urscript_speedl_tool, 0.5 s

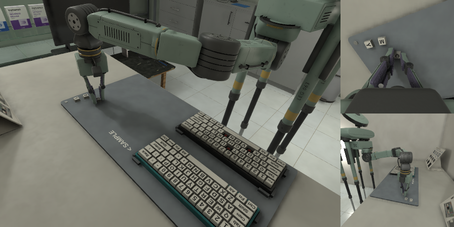R -216 409 583, 0 100 0, 88 0 47, 15. Camera 440, 5 62 78, 100 -8 0

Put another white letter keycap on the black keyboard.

speedl(in_tool([-0.044, 0.035, -0.066, 0.00, 0.00, -0.38]), a=5)
rq_move(227)
